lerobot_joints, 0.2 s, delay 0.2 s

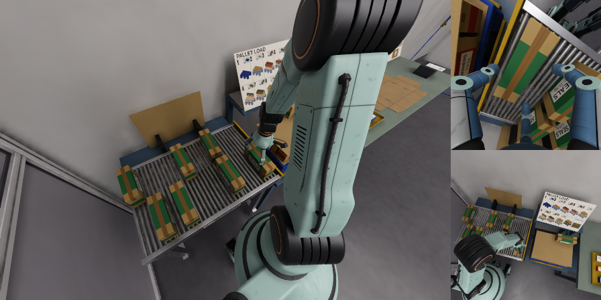R joints 30 21 130 7 24 -125, 310 -185 124, 0 0 -100, 1 100 0, 98, tips 0 -57 146, 49 28 147, -49 29 147. Torso joints 306. Base. Head -31 55. Camera 32 172 748, 49 -30 -82, -52 -85 0
{"j1.pos": 29.9, "j2.pos": 20.8, "j3.pos": 130.3, "j4.pos": 6.8, "j5.pos": 24.0, "j6.pos": -125.3, "grip.pos": 69, "thumb_x.pos": 0.0, "thumb_y.pos": -56.9, "thumb_z.pos": 146.2, "index_x.pos": 48.7, "index_y.pos": 28.2, "index_z.pos": 146.6, "middle_x.pos": -49.5, "middle_y.pos": 28.8, "middle_z.pos": 146.8, "t1.pos": 305.9, "forward.pos": 0.0, "left.pos": 0.0, "turn_left.pos": 0.0, "pan.pos": -31.3, "tilt.pos": 54.9}

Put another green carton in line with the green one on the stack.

{"j1.pos": 29.9, "j2.pos": 23.3, "j3.pos": 130.2, "j4.pos": 7.7, "j5.pos": 21.7, "j6.pos": -126.6, "grip.pos": 69, "thumb_x.pos": 0.0, "thumb_y.pos": -57.1, "thumb_z.pos": 146.2, "index_x.pos": 49.0, "index_y.pos": 27.9, "index_z.pos": 146.6, "middle_x.pos": -49.4, "middle_y.pos": 28.8, "middle_z.pos": 146.9, "t1.pos": 305.9, "forward.pos": -0.1, "left.pos": 0.0, "turn_left.pos": 0.0, "pan.pos": -31.3, "tilt.pos": 54.9}
